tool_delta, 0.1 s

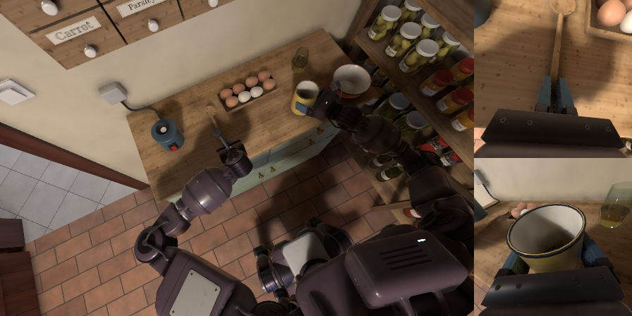R 220 731 479, -77 18 61, 62 0 78, 80. L -88 778 306, -32 69 65, 90 1 43, 11. Camera 810, -6 95 31, 100 6 0

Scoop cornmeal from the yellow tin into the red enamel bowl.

R515500498501498492492 L518500479499504501489
